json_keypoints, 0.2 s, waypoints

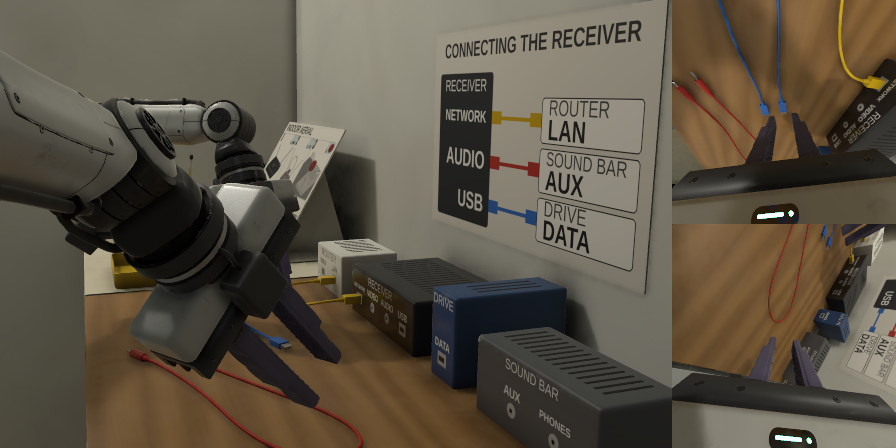R 469 -171 113, 59 38 -71, 60 38 70, 30. L 534 211 60, 14 -41 -90, 95 33 0, 30. Camera 302 -718 338, 32 93 -18, 95 -32 0
{"right": {"points": [397.7, -216.3, 197.9, 453.8, -180.4, 95.0, 483.7, -161.3, 130.1]}, "left": {"points": [516.7, 260.7, 167.7, 557.3, 219.5, 59.6, 510.2, 203.3, 59.6]}}

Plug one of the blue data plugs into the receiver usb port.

{"right": {"points": [397.6, -216.3, 198.0, 453.9, -180.5, 95.2, 483.7, -161.5, 130.2]}, "left": {"points": [515.4, 260.8, 158.7, 555.3, 218.8, 50.6, 507.9, 203.4, 50.6]}}
